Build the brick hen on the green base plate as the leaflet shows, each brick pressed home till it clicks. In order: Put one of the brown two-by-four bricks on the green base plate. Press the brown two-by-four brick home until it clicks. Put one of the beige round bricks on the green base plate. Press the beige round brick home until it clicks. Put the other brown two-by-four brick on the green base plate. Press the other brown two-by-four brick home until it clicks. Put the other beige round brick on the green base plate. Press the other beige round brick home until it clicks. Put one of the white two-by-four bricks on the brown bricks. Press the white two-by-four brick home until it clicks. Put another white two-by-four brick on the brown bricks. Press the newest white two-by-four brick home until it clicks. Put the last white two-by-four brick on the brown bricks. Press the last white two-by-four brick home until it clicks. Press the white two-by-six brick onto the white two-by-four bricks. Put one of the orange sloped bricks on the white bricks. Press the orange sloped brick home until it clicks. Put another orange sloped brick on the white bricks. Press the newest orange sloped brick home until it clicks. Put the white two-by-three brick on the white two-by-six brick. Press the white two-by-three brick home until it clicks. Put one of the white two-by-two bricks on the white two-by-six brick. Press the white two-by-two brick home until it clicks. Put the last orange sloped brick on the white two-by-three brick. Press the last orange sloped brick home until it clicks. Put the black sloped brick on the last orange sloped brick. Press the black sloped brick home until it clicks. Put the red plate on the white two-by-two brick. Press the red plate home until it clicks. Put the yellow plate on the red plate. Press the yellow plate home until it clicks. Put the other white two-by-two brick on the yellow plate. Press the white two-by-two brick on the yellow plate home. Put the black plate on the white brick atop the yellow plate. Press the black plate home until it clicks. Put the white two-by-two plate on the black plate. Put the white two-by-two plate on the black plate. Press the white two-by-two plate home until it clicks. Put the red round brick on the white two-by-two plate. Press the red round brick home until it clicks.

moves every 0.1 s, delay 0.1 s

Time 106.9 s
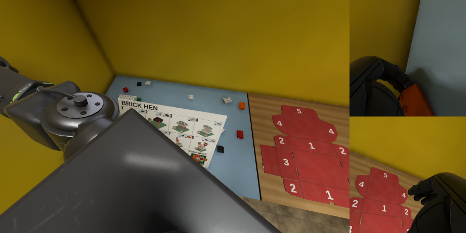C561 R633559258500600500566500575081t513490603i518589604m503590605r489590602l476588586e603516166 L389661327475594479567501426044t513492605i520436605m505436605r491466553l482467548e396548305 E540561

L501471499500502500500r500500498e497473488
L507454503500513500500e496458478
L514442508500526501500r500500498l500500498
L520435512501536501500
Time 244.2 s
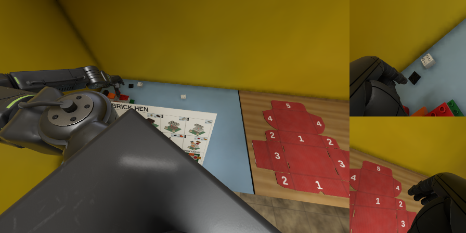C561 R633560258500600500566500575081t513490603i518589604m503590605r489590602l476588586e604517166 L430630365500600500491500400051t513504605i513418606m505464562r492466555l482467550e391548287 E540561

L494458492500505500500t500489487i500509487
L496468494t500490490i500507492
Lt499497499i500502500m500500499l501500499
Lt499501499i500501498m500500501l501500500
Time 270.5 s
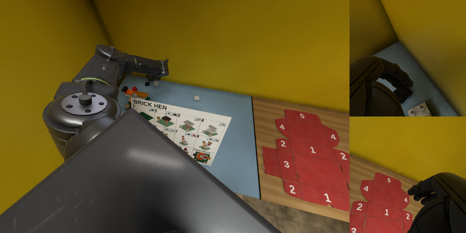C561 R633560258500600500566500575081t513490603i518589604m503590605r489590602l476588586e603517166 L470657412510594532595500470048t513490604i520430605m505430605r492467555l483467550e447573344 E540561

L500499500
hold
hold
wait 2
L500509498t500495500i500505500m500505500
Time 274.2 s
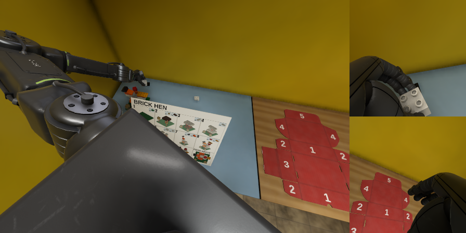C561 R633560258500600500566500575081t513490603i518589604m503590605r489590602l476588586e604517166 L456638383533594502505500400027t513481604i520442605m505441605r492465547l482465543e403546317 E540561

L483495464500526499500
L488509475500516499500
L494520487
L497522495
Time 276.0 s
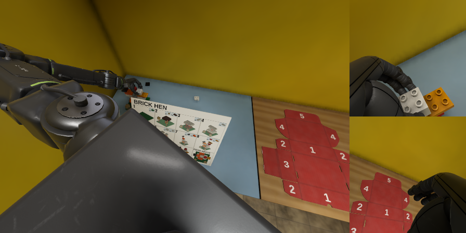C561 R633560258500600500566500575081t513490603i518589604m503590605r489590602l476588586e604517166 L451643373533594492476500403027t513481604i520442605m505441605r492464547l482465543e400548312 E540561

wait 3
L499502499
hold
hold
L499501499
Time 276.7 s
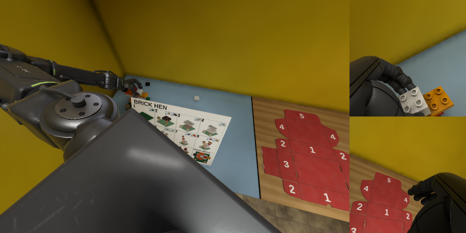C561 R633560258500600500566500575081t513490603i518589604m503590605r489590602l476588586e603517166 L451644373533594492476501403027t513481604i520442605m505442605r492464547l482465543e400549313 E540561

L499500499
L499500498
hold
L499501498
hold
L499502498
hold
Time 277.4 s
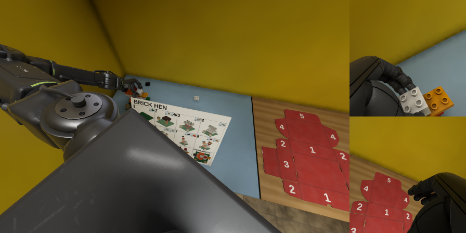C561 R633560258500600500566500575081t513490603i518589604m503590605r489590602l476588586e603517166 L451644373533594492476501403027t513481604i521442605m505442605r492464547l482465543e400549312 E540561

hold
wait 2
L499500499
L499499498i498507498m500506498
L499498498
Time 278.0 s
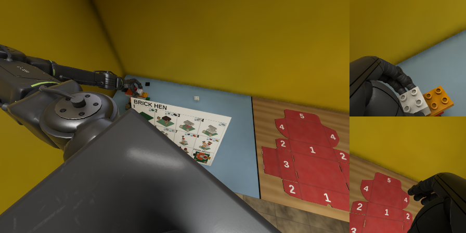C561 R633560258500600500566500575081t513490603i518589604m503590605r489590602l476588586e603517166 L451644373533594493476501403027t514481604i521442606m505441605r492464547l482465543e400549312 E540561

hold
hold
hold
L500499499
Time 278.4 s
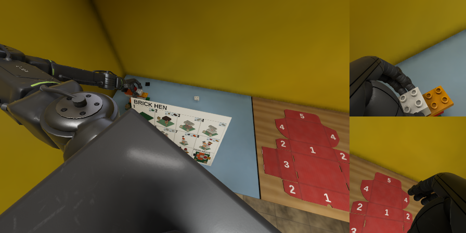C561 R633560258500600500566500575081t513490603i518589604m503590605r489590602l476588586e604517166 L451643372533594492476500403027t513481604i519442605m505442605r492464547l482465543e400549312 E540561

hold
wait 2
L500501499500501500500
hold
L500502499
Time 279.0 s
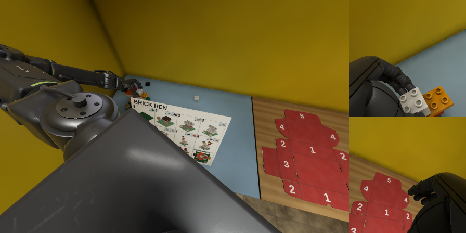C561 R633560258500600500566500575081t513490603i518589604m503590605r489590602l476588586e604517166 L451643372533594492476500403027t513481604i519442605m505442605r492464547l482465543e400549312 E540561

hold
hold
L499501499
hold
hold
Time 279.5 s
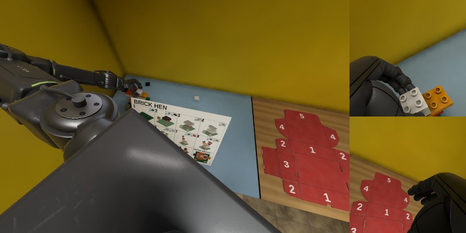C561 R633560258500600500566500575081t513490603i518589604m503590605r489590602l476588586e603517166 L451644373533594492475500403028t513482604i520442605m505442605r492464547l482465543e400549313 E540561

Lt500494499i500503499m500503499
L499500499t499500500i500501500m500501500
L499499499t500501500i500499500m500499500
L499496499t500501500i500498500m500498500
L499485499t500502500i500498500m500497500
L500474499501500501500t500503500i500497500m500497500
L502475503502500506500t500505500i500494500m500494500r500500502l500501503
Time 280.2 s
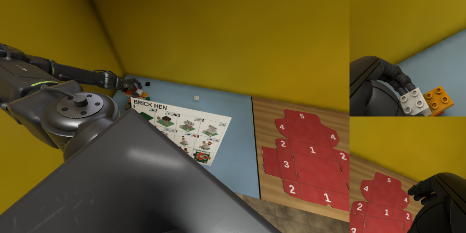C561 R633560258500600500566500575081t513490603i518589604m503590605r489590602l476588586e604517166 L451642372533594492476500403033t513484604i520439605m505439605r492464547l482465543e400546312 E540561

L504483507503500512500t500504500r500501503
L506492511504500517500r500502504l500502505e510490514
L506498512504500519500r500501505l500500503
L506500513505500520500r500500503
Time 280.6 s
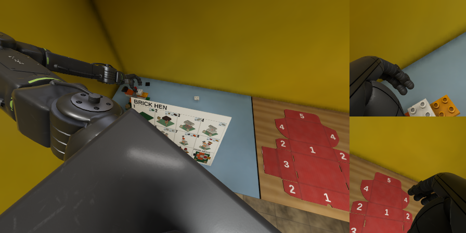C561 R633560258500600500566500575081t513490603i518589604m503590605r489590602l476588586e603517166 L452636375521598495476500403042t513488604i520434605m505434605r492466551l482467547e403541316 E540561

L505501511504500519500r500500503l500500501
L503505508503500515500t499500500l500500501
L502510503r500500502l501501502
L501515501
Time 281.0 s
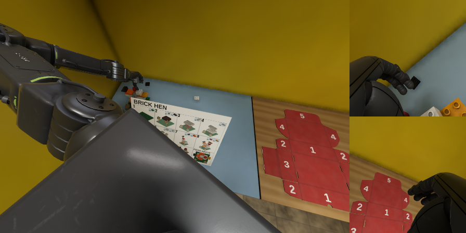C561 R633560258500600500566500575081t513490603i518589604m503590605r489590602l476588586e603517166 L453637379502600499475500403043t513489604i520434605m505434605r492466554l481466549e405543319 E540561

L501518499501500501500
L500515500
L499513499t500498500
hold
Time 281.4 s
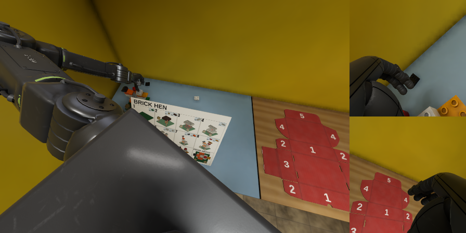C561 R633560258500600500566500575081t513490603i518589604m503590605r489590602l476588586e603517167 L453641380500600500475500403043t511489604i520434605m505434605r492466555l482467550e406546322 E540561

L498508500
L498490501t503501501
L498471500
L497467493t503502501
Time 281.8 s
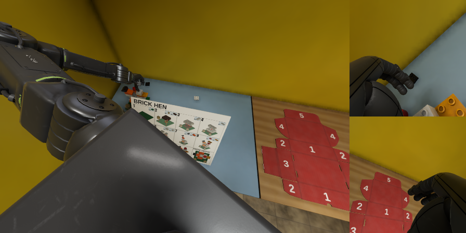C561 R633560258500600500566500575081t513490603i518589604m503590605r489590602l476588586e603517167 L453640379499600499476499403041t512487604i520434605m505434605r492466555l482467550e405544320 E540561

L496472483t500501500
L496485481
Lt499500500
L499498494
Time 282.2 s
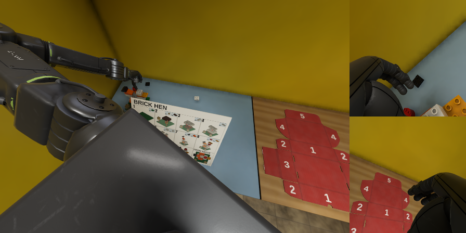C561 R633560258500600500566500575081t513490603i518589604m503590605r489590602l476588586e603517166 L452633375500600500476500403042t513488604i520434605m505434605r492466555l482467550e403539316 E540561

hold
hold
hold
hold
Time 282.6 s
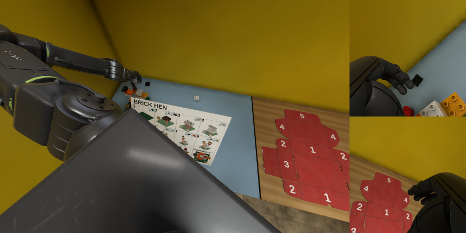C561 R633560258500600500566500575081t513490603i518589604m503590605r489590602l476588586e603517166 L452632374500600500475500403042t513488605i520434605m505434605r492466555l482467550e403538315 E540561

hold
hold
L499499499
hold
